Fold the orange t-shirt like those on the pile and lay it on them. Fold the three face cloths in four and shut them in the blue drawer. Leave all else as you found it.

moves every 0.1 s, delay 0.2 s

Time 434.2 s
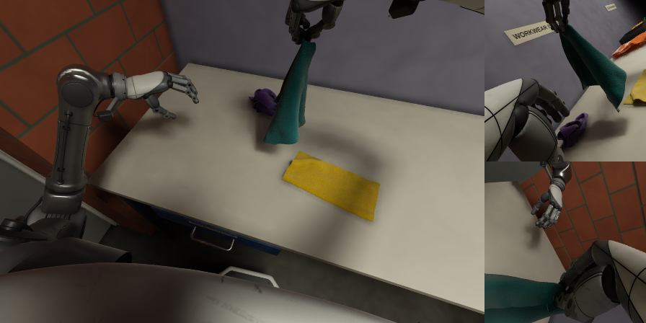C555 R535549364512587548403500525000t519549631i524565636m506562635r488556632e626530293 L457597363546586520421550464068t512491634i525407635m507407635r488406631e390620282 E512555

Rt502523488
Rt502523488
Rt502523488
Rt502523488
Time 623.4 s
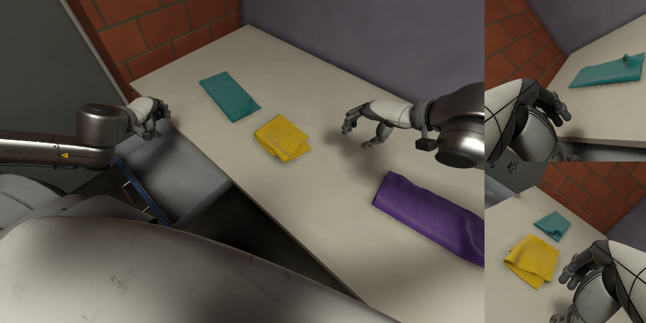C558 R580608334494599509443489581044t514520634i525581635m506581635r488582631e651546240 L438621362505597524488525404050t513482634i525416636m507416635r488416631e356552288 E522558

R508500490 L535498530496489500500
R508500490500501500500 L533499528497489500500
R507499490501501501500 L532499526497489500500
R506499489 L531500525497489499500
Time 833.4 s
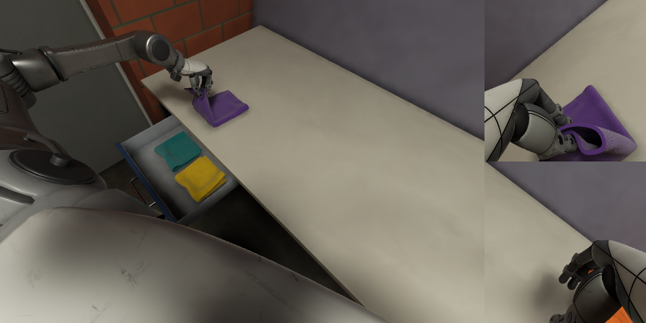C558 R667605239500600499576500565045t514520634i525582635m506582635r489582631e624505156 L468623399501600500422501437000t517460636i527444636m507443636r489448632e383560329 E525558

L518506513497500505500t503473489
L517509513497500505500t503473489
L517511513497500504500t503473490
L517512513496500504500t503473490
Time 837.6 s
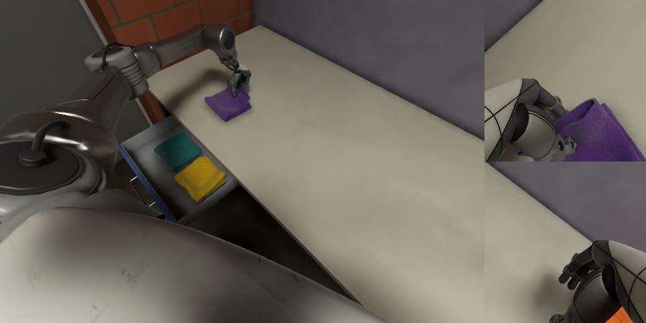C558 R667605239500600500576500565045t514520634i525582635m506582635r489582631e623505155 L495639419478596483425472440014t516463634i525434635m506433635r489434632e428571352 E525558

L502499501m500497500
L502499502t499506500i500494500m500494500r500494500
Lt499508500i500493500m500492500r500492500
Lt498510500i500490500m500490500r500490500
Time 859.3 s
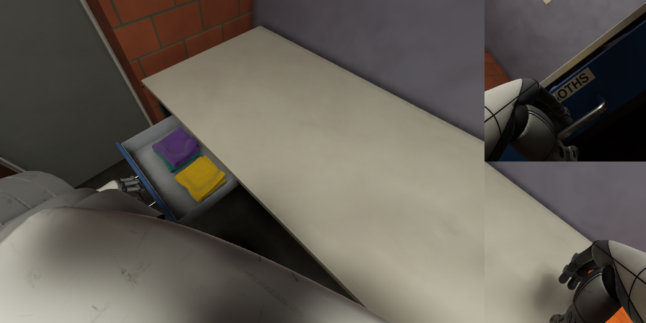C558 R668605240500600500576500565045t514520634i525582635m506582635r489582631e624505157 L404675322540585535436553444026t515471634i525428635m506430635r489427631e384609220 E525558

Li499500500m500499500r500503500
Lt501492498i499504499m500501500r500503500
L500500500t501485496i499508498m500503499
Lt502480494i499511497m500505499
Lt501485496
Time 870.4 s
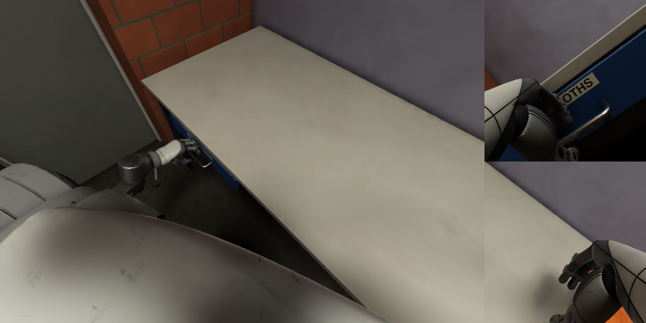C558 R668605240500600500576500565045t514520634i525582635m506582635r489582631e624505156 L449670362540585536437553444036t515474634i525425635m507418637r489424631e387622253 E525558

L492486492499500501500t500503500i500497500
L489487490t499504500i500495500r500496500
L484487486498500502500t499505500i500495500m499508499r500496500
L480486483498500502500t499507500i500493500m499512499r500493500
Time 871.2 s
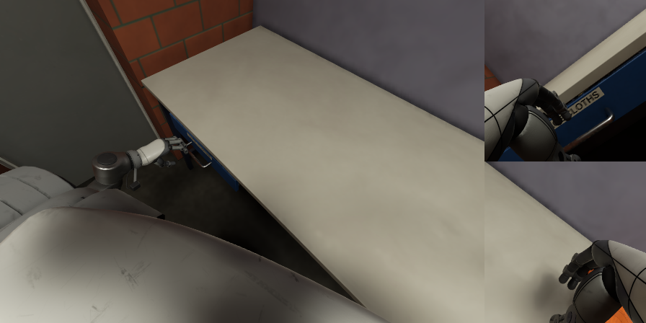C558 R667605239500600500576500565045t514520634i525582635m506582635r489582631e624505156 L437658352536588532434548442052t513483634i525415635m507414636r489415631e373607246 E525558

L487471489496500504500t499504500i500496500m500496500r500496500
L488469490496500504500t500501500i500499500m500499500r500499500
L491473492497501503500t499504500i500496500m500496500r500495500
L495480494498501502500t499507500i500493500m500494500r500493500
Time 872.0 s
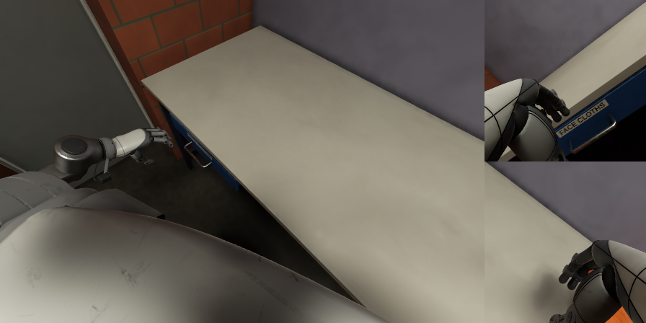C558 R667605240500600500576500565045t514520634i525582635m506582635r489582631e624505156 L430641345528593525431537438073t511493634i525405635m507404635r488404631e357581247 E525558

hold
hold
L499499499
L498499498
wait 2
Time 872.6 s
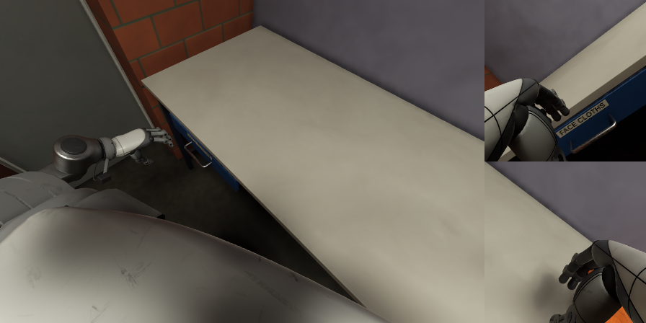C558 R667605239500600500576500565045t514520634i525582635m506582635r489582631e624505156 L430640345528593525431538438073t511494634i525405635m507404635r488403631e358581247 E525558

hold
hold
hold
hold
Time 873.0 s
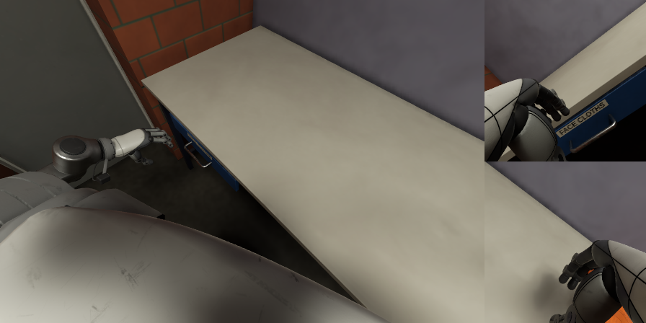C558 R667605239500600500576500565045t514520634i525582635m506582635r489582631e624505156 L430640345528593525431538438073t511494634i525405635m507404635r488403631e358581247 E525558

hold
hold
hold
hold
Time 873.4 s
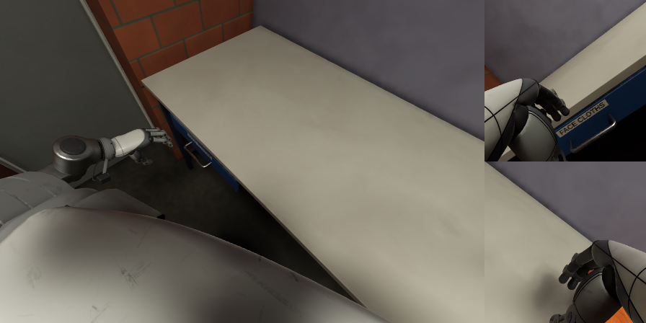C558 R667605239500600500576500565045t514520634i525582635m506582635r489582631e624505156 L430640345528593525431538438073t511494634i525405635m507404635r488403631e358581247 E525558

done
